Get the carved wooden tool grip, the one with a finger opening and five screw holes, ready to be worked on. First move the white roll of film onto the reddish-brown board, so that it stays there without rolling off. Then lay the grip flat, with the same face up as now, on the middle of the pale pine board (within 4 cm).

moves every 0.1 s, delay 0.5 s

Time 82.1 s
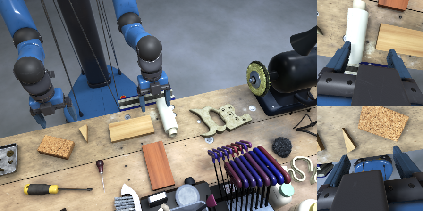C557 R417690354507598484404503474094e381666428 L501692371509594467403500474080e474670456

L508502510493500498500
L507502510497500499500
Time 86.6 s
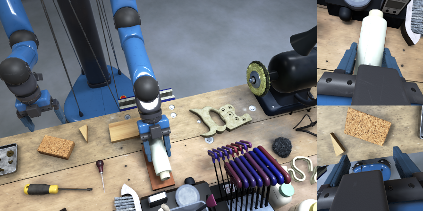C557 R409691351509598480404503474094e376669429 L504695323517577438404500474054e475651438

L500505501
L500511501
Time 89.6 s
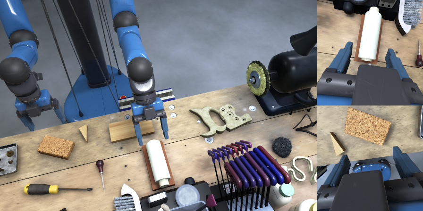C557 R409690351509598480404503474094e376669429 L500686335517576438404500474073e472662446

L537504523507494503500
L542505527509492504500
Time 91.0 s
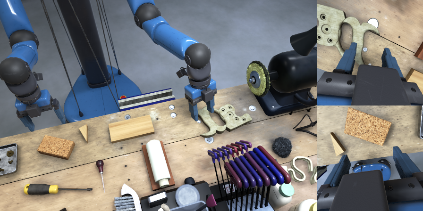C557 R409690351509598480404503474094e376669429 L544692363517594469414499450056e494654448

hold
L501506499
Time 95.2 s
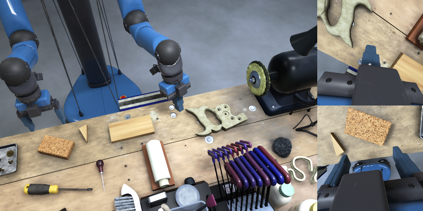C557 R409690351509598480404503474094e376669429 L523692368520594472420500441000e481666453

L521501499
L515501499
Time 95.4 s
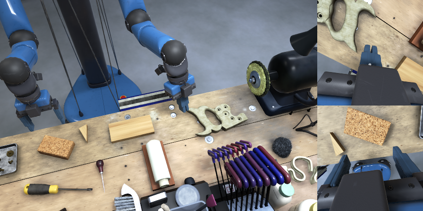C557 R409690351509598480404503474094e376669429 L528693368520594472418500442010e483664453

L508500500
hold
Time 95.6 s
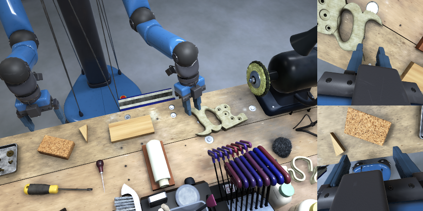C557 R409690351509598480404503474094e376669429 L537694368518594471416500446039e488662452

L500500500500501500500
hold
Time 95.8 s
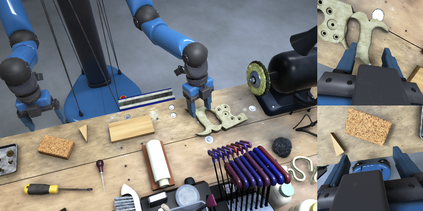C557 R409690351509598480404503474094e376669429 L543695367517594471414500448056e491659451

hold
L500506499
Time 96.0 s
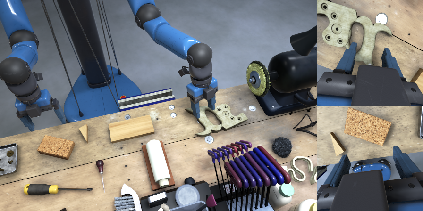C557 R409690351509598480404503474094e376669429 L545695367518594471414500448056e494657451

L502513496
L503519494
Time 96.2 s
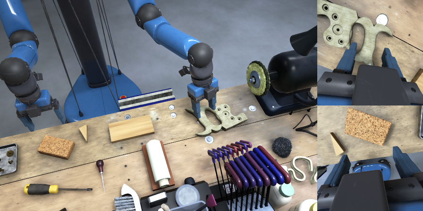C557 R409690351509598480404503474094e376669429 L546695367518594471414500449056e494657450

L504522493
L503520494
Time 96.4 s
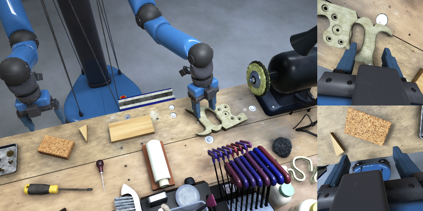C557 R409690351509598480404503474094e376669429 L546695367517594471414500449056e494657450

L503515495
L502510497
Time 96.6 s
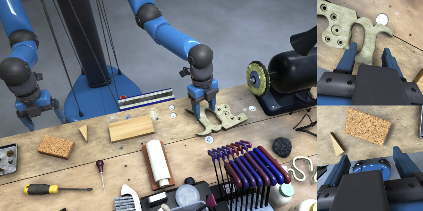C557 R409690351509598480404503474094e376669429 L546697367517594471414500449056e494657450

L501507498
hold
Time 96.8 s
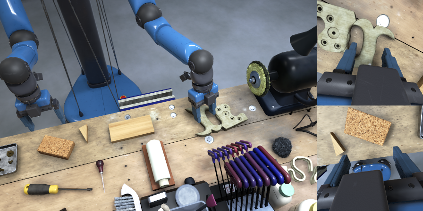C557 R409690351509598480404503474094e376669429 L547702365517594471414500449056e494656450

hold
hold
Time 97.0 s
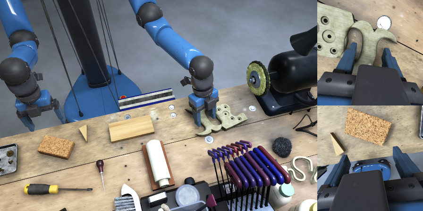C557 R409690351509598480404503474094e376669429 L547706364517594471414500449056e495654449

hold
L500500501500500500460
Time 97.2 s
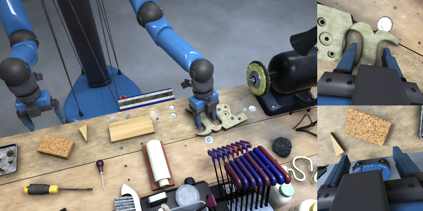C557 R409690351509598480404503474094e376669429 L548708363517594471414500449056e495653448

L500500501500500500460
L500499500500500500460
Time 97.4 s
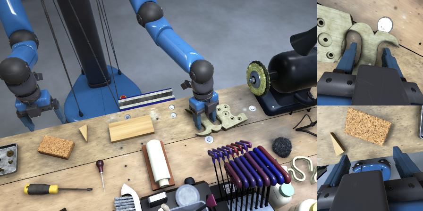C557 R409690351509598480404503474094e376669429 L548709363517594471414500449056e495653448

hold
hold
L500500500500500500460
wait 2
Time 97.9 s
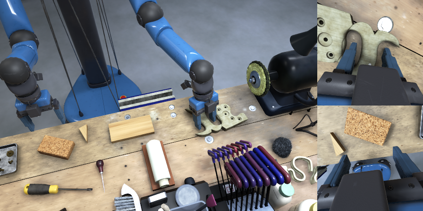C557 R409690351509598480404503474094e376669429 L548709363517594471414500449056e495653448

L499495501
L497487501
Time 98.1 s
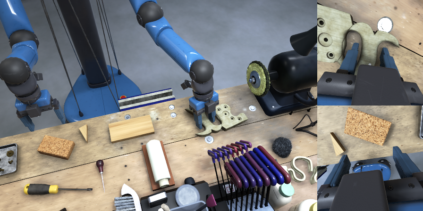C557 R409690351509598480404503474094e376669429 L548709363517594471414500449041e495653448

L490478502
L477474505500499500500
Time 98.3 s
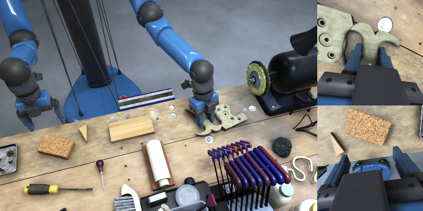C557 R409690351509598480404503474094e376669429 L548709363517594471414500449037e495653448

L465475508500497499500
L457478510500496499500
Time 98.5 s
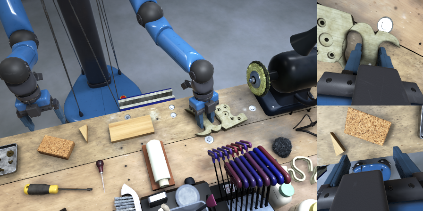C557 R409690351509598480404503474094e376669429 L548709363517594471414500449037e495653448

L452482510500495500500
L451485510500494500500
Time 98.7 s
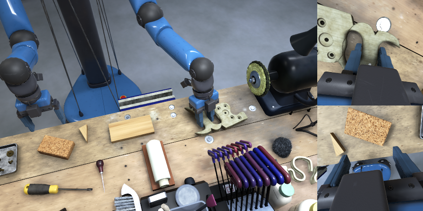C557 R409691351509598480404503474094e376669429 L547705363517594471414500449037e495653448

L450487508501493500500
L449489504501493500500
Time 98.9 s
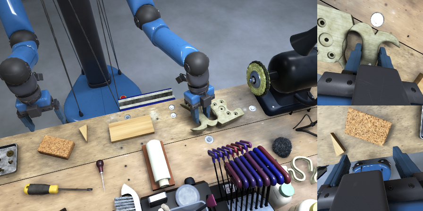C557 R409690351509598480404503474094e376669429 L541699364517594471415500448037e492656449

L449493497500493500500
L450497489500493500500
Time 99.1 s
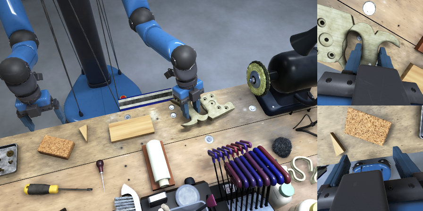C557 R409690351509598480404503474094e376669429 L531695366519594471417500445037e487662452

L452501482500493500500
L455505476500494500500
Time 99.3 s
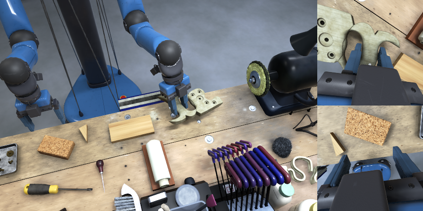C557 R409690351509598480404503474094e376669429 L520692369521594472419500441037e481666454

L458507473500495500500
L461508473500495500500
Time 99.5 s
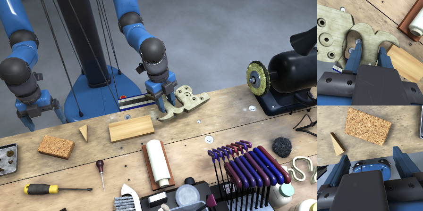C557 R409690351509598480404503474094e376669429 L509690369522594473423500436037e476668454

L465507476500496500500
L471507480500498500500
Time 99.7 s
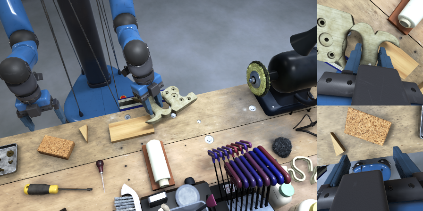C557 R409690351509598480404503474094e376669429 L498690366523594475427500432037e470668453

L478507485499499500500
L485507491
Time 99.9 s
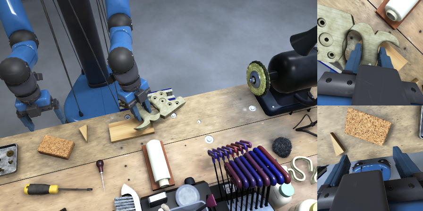C557 R409690351509598480404503474094e376669429 L488692360524594476430500429037e466666449

L492506495
hold
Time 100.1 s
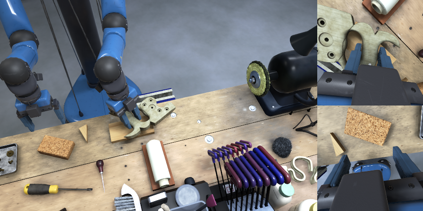C557 R409690351509598480404503474094e376669429 L480694354525594477433500426037e461662445

hold
hold
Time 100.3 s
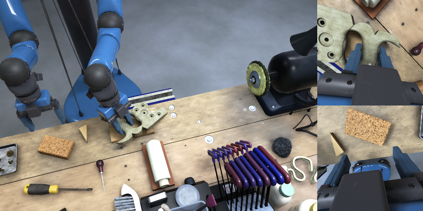C557 R409690351509598480404503474094e376669429 L474696350525594478434500425037e458658441

hold
hold
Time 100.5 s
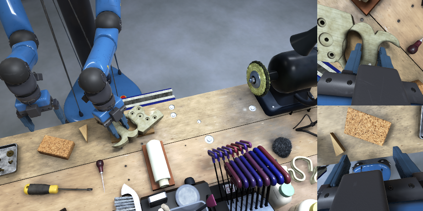C557 R409690351509598480404503474094e376669429 L471698348525594477434500425037e456657440

L500498501
hold
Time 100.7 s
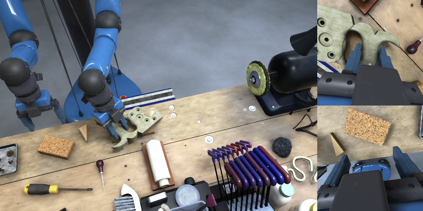C557 R409690351509598480404503474094e376669429 L471698347525594477434499425037e456657440

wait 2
L499505501
L499511501
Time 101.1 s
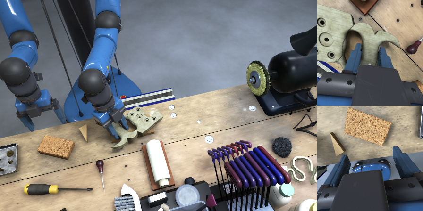C557 R409690351509598480404503474094e376669429 L471698348525594477434500425037e456657440

L500512501
L500509500
L500507500
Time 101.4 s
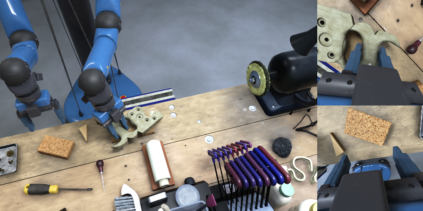C557 R409690351509598480404503474094e376669429 L471698348525594477434500425037e456657440

L500504500
L500501501
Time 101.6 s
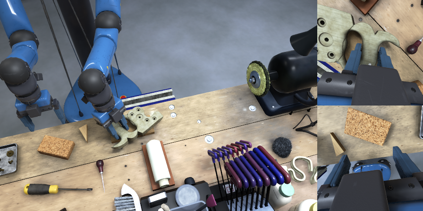C557 R409690351509598480404503474094e376669429 L471699348525594477434500425037e456657440

hold
hold
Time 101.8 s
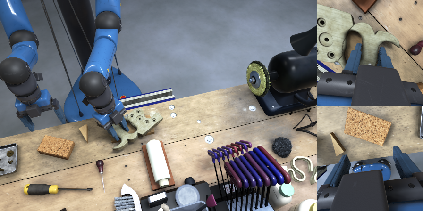C557 R409690351509598480404503474094e376669429 L471702348525594477434500425037e456657440

hold
L500500500500500500519
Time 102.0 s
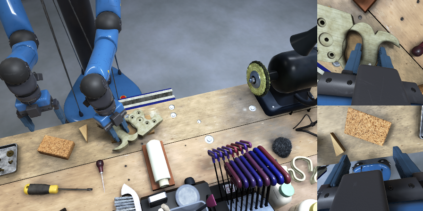C557 R409690351509598480404503474094e376669429 L471704348525594477434500425037e456658441

hold
hold
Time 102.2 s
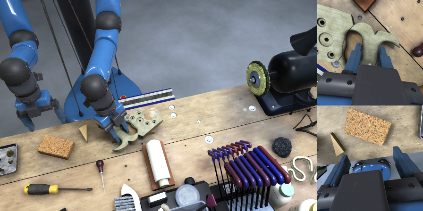C557 R409690351509598480404503474094e376669429 L471704348526594477434500425037e456658441

hold
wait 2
L498494502
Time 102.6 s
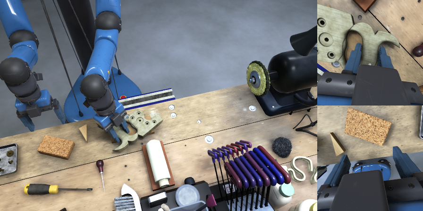C557 R409690351509598480404503474094e376669429 L471704348526594477434500425037e456658441

L496485504
L493475506
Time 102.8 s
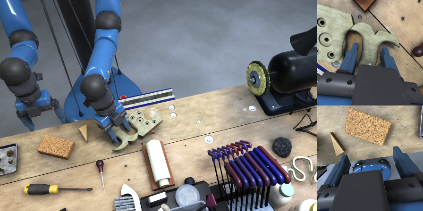C557 R409690351509598480404503474094e376669429 L471704348526594477434500425056e456657441

L490467509
L490463509
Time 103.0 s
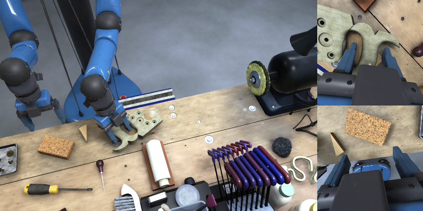C557 R409690351509598480404503474094e376669429 L471704348526594477434500425056e456658441

L491465509
L492471507
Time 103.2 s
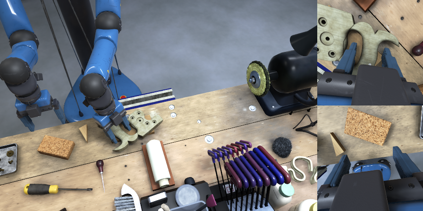C557 R409690351509598480404503474094e376669429 L470702348526594477434500425056e456658441

L494477505
L496485503
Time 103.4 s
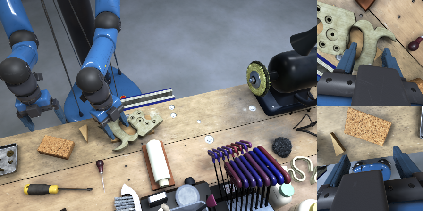C557 R409690351509598480404503474094e376669429 L468696350526594477434500425056e455658441

L498493502
hold
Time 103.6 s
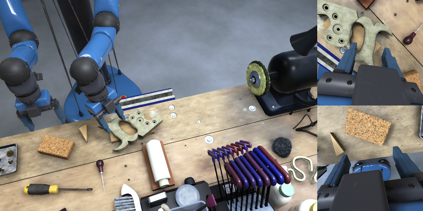C557 R409690351509598480404503474094e376669429 L466688352526594477434500425056e454658441

hold
hold
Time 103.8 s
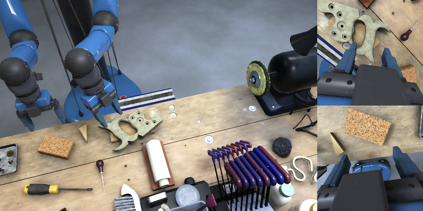C557 R409690351509598480404503474094e376669429 L464682353526594477434500425056e453658441

hold
hold
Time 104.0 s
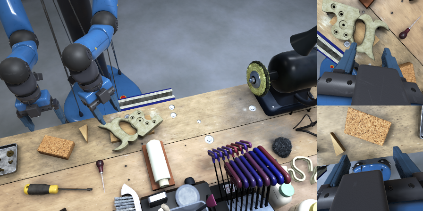C557 R409690351509598480404503474094e376669429 L464679354526594477434500425056e453657440

hold
hold
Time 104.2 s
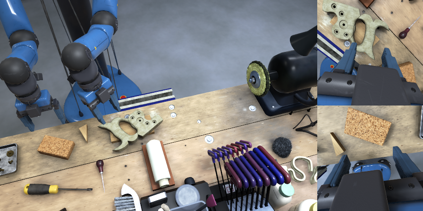C557 R409690351509598480404503474094e376669429 L464679354526594477434500425056e453657440

hold
hold
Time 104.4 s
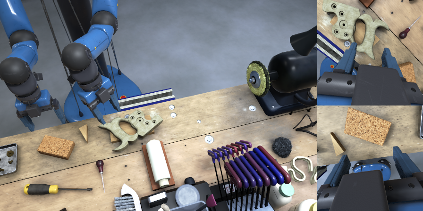C557 R409690351509598480404503474094e376669429 L464679354526594477434500425056e453657440

hold
hold
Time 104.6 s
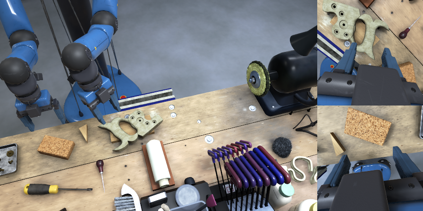C557 R409690351509598480404503474094e376669429 L464679354526594477434500425056e453657440

hold
hold
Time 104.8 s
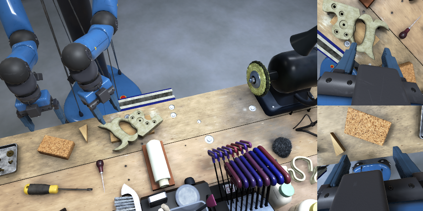C557 R409690351509598480404503474094e376669429 L464679354526594477434500425056e453657440

done
